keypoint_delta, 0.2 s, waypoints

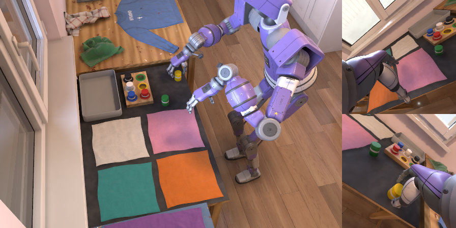R 33 1362 1383, 0 100 0, -96 0 -28, 52, tips 15 13 124, 24 80 125, 6 81 126, -10 40 66. L 131 1211 1025, 0 100 0, 96 0 28, 96, tips 15 12 123, 21 -106 124, 4 -106 125, -12 -107 122. Base. Camera 1392, 0 78 63, 100 1 0

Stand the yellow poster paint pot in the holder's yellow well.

R500500500492499499507499503t500506500i500494500m500494500r500500500 L500500500
